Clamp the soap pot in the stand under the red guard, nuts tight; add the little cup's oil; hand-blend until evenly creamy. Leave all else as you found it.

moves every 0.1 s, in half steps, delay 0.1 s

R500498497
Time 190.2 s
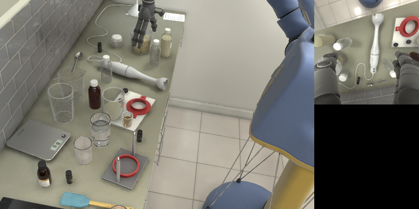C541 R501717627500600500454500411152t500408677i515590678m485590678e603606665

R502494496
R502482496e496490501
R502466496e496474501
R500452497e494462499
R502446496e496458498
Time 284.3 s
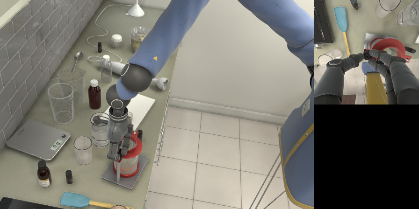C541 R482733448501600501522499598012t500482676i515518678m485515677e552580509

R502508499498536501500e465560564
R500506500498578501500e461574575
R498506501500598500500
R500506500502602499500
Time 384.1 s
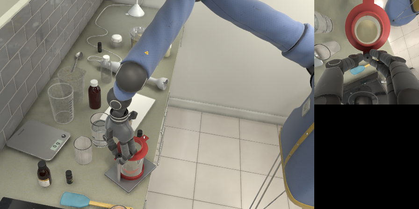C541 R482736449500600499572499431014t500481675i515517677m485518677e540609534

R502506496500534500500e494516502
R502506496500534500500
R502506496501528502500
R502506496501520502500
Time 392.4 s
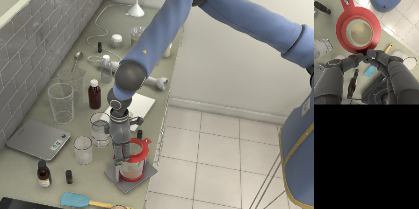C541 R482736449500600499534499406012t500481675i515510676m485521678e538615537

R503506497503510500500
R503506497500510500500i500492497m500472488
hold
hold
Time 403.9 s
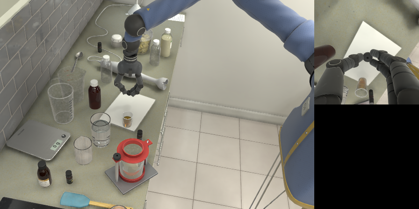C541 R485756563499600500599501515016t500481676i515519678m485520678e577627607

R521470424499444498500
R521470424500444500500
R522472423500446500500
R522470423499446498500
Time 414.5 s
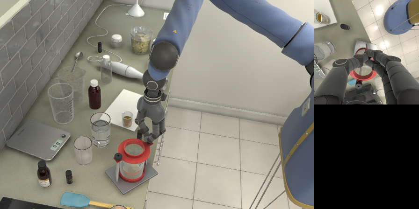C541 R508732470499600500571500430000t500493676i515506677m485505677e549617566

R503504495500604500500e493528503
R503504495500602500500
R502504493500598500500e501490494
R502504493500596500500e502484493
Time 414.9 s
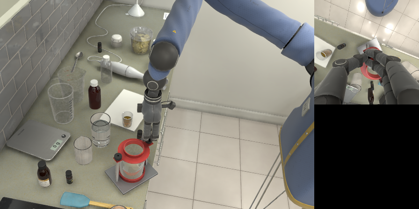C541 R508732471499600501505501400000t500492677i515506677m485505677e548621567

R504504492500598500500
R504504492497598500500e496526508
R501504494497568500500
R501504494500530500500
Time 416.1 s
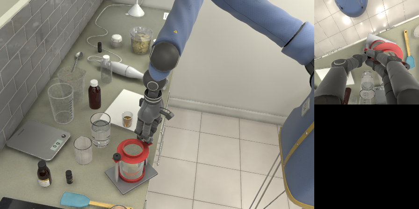C541 R509731470500600501449501414000t500489676i515510677m485509677e549614565

R500498500500402500500i500503500e507478497
R500498497500400500500t500499500
R500496497500398500500e507476492
R502496496500398500500
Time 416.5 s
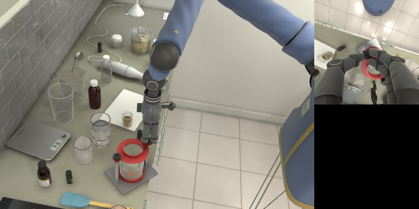C541 R508731470500600500517501401012t500481677i515516678m485516678e550608563

R500498497500400500500
R500498497500406500500e507480492
R500498497500410500500e502496499
R502498496500408500500
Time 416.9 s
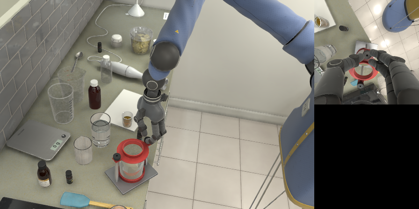C541 R508731470500600500578500437012t500481677i515516678m485516678e552603561

R502498496500402500500
R502498496500400503500e507478489
R502496496500400503500
R503496495500400500500
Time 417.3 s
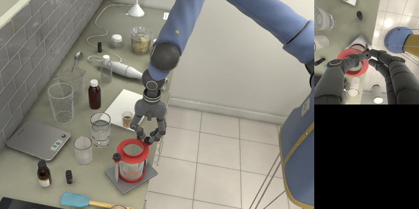C541 R508731470500600499600500502012t500481677i515516678m485516678e553601560

R503498495500398500500e505476483
R502498496500398500500t500505500i500496500m500495500
R502498496500400500500
R503498497500400500500t500505500i500496500m500495500e508474481
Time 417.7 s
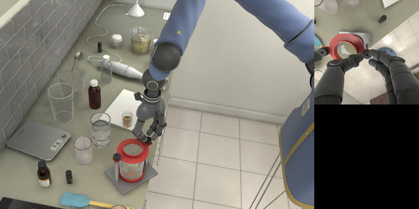C541 R508731469500600499572501569011t500482677i515516678m485516678e554595556

R503498497500400500500t500505500i500495500m500499500
R503498497500414500500t500505500
R500504497500452500500t500505500i500496500
R500508497500500500500t500501499i500499499m500497499
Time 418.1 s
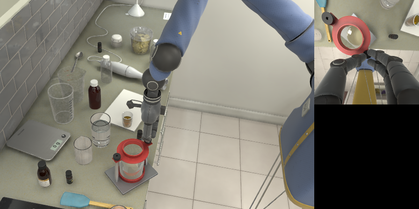C541 R509731469501600500512500599000t500489677i515510678m485512678e556589552

R499508498500552500500t500503498i500497499m500494498e492522512
R499506498500586500500t500506497i500496499m500492498e489532522
R500504497500600500500t500508497m500492498
R499504498500604500500m500492497e489538524
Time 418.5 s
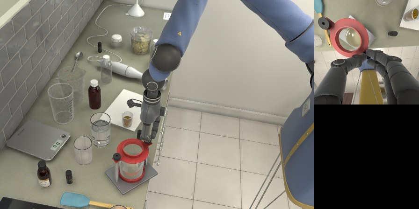C541 R508732469501600499537500593000t500489676i515507676m485512678e555591553

R499504498500604500500
R500504500501604502500
R500504500500604500500e491536520
R501504502500604500500
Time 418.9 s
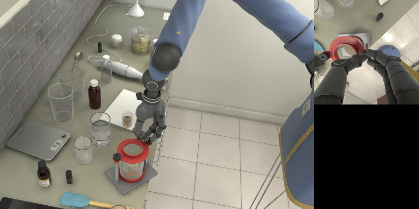C541 R508732469500600499590501545000t500490677i515506676m485512679e553598558

R501504502500604500500
R503504500500604500500e490534516
R504504502500604500500
R504504502500604500500
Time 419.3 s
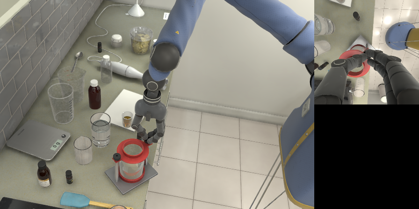C541 R508732469499600499596501473000t500490677i515506676m485512679e552603561

R504504502500604500500e493534513
R504504502500604500500
R506504501500604500500e492532509
R504504499500604500500
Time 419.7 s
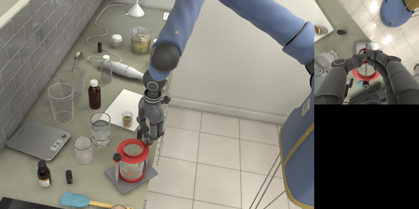C541 R508732470499600500553501415000t500490677i515506676m485512679e550609563

R503504500500604500500e492530509
R503502497500604500500
R505502496500604500500
R503502495500604500500e493530508
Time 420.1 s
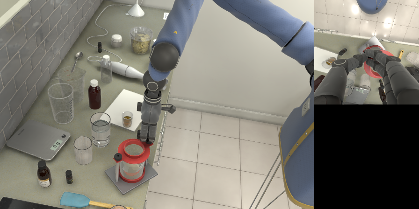C541 R508732470499600501482501402000t500492676i515505676m485507677e549614565

R502502493500590500500
R502502493500552500500
hold
hold
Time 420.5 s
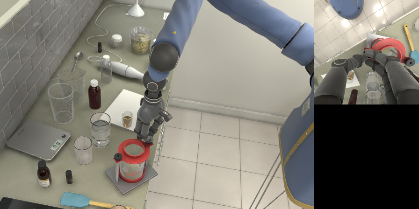C541 R509732471500600501431501428000t500491676i515504676m485506676e548618566

R499496493e503492500
R499492493498496501500t500504498i500502501m500501500e507472497
R501492494498468501500t500497499i500507501m500506501e512458493
R502494496500436500500t500492500i500511502m500510502e511466494
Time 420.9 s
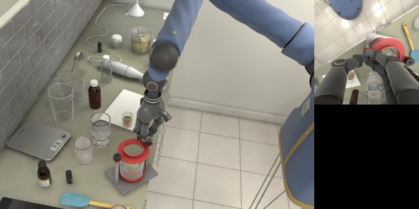C541 R508732470500600501431501427000t500491676i515505676m485506676e549615564

R502494499500416500500t500491501i500510502m500509502
R500496500500406500500t500493501m500506501e507480499
R500498500500402500500
R500498497500400500500e507478492
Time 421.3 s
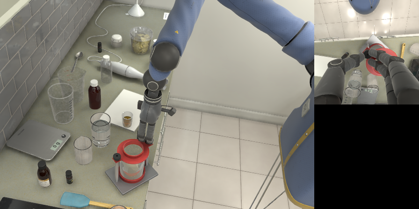C541 R508731470500600501480501402010t500483677i515515678m485515678e550608563

R502498496500400500500i500501500
R502498496500404500500
R500500497500410500500
R500498497500408500500
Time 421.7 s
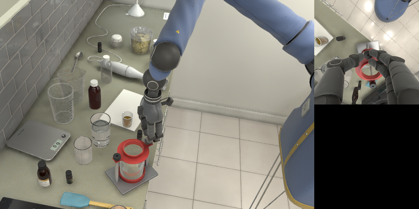C541 R508731470499600500550500413012t500482676i515516678m485516678e552603561

R500498497500402500500
R502498496500400500500
R502498496500400500500
R502498496501400502500e504476486
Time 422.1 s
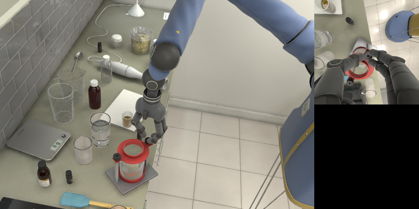C541 R508731470500600500594500466012t500482676i515517678m485516678e553600559

R502498496501398502500
R503498495500398500500e507474484
R503498495500400500500
R502496496500400500500t500505500i500495500m500496501e507474484
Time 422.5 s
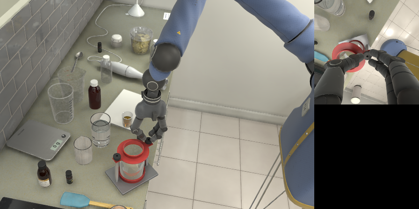C541 R508731469500600500592500538012t500482676i515517678m485515677e554594556

R503498497500400500500
R502496496500398500500i500494500m500495500e508474481
R502498496500398500500t500505500i500494500m500500499
R500500497500414500500t500505500i500494500e506480482
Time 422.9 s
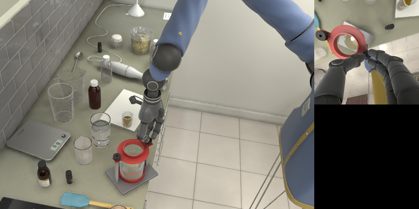C541 R508731469500600500543500590004t500486676i515512678m485513679e556588551

R500506497498452501500i500499499
R502510499500500500500t500501499i500497498m500497499
R503510500500552500500t500503498i500495497m500494499
R501510502500588500500t500506497i500492497m500492498e486534521
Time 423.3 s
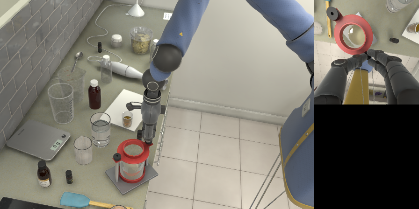C541 R508731469500600499507501600000t500490676i515511678m485514678e557585549

R500508500500602500500e486536521
R500506500502604499500e485536520
R502506499502604499500
R502506499502604499500
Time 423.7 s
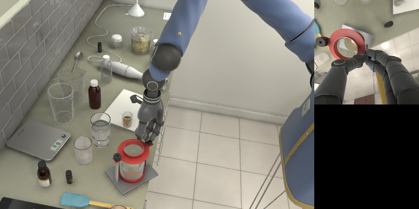C541 R508732469500600499568501574000t500493674i515508678m485507676e555591554

R502506499500604500500e488536517
R502506499500604500500
R502506496500604500500
R502506496500604500500e489538514
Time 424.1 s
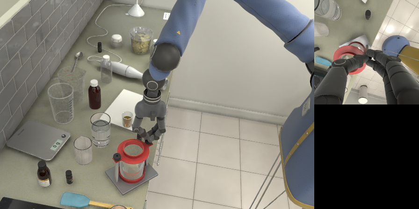C541 R508732470499600499600501509000t500494674i515507677m485508676e553597558

R501506494500604500500
R501506494500604500500
R499506496500604500500e489534512
R499506496500604500500
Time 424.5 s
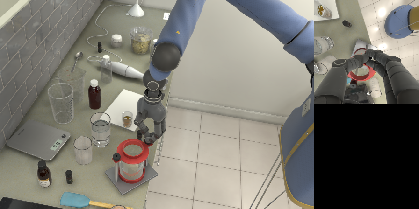C541 R508732470499600500580500440000t500495674i515507677m485508676e552604561

R499506496500604500500
R503506497500604500500e492534512
R502506499500604500500
R500506500500604500500e492532509
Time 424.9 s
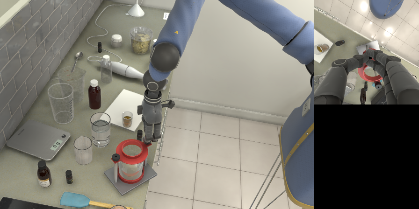C541 R509732470500600500519500402000t500494674i515507677m485508676e550609563

R500506500500604500500
R500506500502606499500
R501506502502590499500e493528503
R500506503503552500500
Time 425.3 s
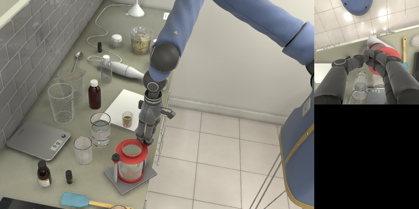C541 R509732469500600500448500415000t500495674i515507677m485508676e549614565

hold
hold
R503500503500502500500t500501500e503496503
R503496503500496500500t500499501i500498499m500500501e507476497
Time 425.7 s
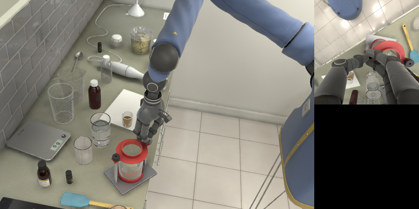C541 R509732469500600501431501428000t500495674i515507677m485508676e548615564

R501496502500468500500t500493502i500503500m500504501e511460488
R501496502500436500500t500489502i500508500m500508501
R500496500501416502500t500488503i500509501m500509502e507474489
R502498499500406500500
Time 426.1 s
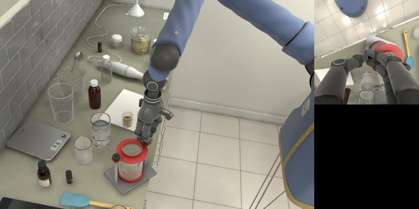C541 R509732470500600500449500414000t500489675i515510678m485510677e550608563

R500498497500404500500i500503500e504476486
R500498497500408500500t500499500i500501500m500503501
R500498497501410502500m500504501e500498500
R500498497500406500500
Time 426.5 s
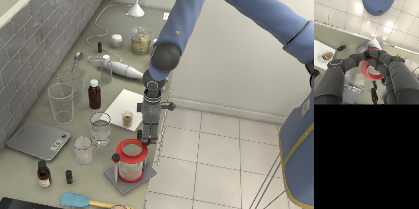C541 R508732470500600500515500401011t500482677i515516678m485515677e552603560

R500500497500402500500e503488495
R500498497500400500500m500499500
R502496496501400502500m500499500
R502496496500398500500e507476487
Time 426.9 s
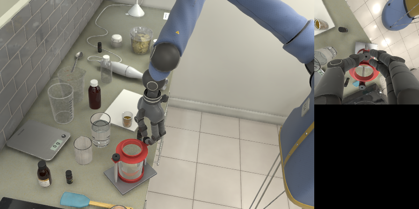C541 R508732470500600500575500434012t500482677i515516678m485518678e553600559

R502498496500398500500
R501498494500400500500e506476485
R502498496500400500500
R502496496500400500500e506474482
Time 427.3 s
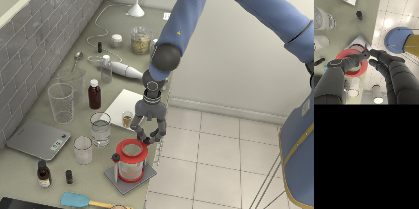C541 R508732470500600500600500502012t500482677i515516678m485517678e554594556

R505498496500400500500
R503498495498398501500t500505500i500495500m500495500e509474480
R503498495498398501500
R503496497500400500500t500505500i500495500m500495500
